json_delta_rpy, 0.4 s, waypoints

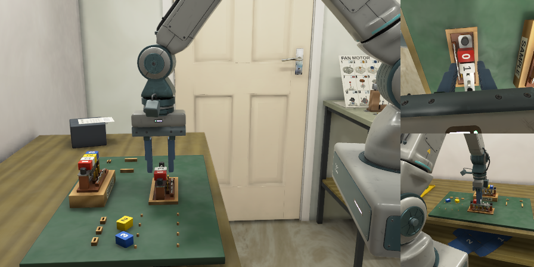R 555 7 78, 0 0 -100, 98 21 0, 34. Base. Camera 347 778 354, 15 -96 -25, -99 -15 0

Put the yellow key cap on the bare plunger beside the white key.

{"arm": {"position": {"x": 4.8, "y": 32.6, "z": 21.0}, "rotation": {"roll": 0.3, "pitch": 0.0, "yaw": -13.6}}, "base": {"forward": -0.1, "left": 0.0, "turn_left": 0.0}}
